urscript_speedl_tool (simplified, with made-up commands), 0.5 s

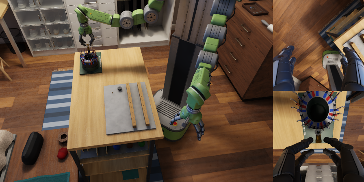R -370 929 1346, -1 100 1, -99 -1 -16, 27, tips 19 -21 146, 18 22 146, -18 20 147, -18 -21 146. L 247 870 556, 0 100 0, -82 0 58, 126, tips 18 74 147, 18 -74 147, -18 -74 147, -18 74 147. Base. Camera 1908, 0 74 68, 100 0 0

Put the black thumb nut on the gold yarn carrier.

right: speedl(in_tool([0.088, -0.041, -0.067, -0.01, -0.03, -0.24]), a=5)
right: rq_move(171)
right: set_thumb([0.000, -0.015, 0.001])
right: set_index([0.000, 0.014, 0.000])
right: set_middle([0.000, 0.017, 0.001])
right: set_ring([0.000, -0.015, 0.000])
left: speedl(in_tool([0.000, 0.000, 0.000, 0.00, 0.00, 0.00]), a=5)
left: rq_move(0)
left: set_thumb([0.000, 0.000, 0.000])
left: set_index([0.000, 0.000, 0.000])
left: set_middle([0.000, 0.000, 0.000])
left: set_ring([0.000, 0.000, 0.000])
set_base([0.000, 0.000, 0.000])
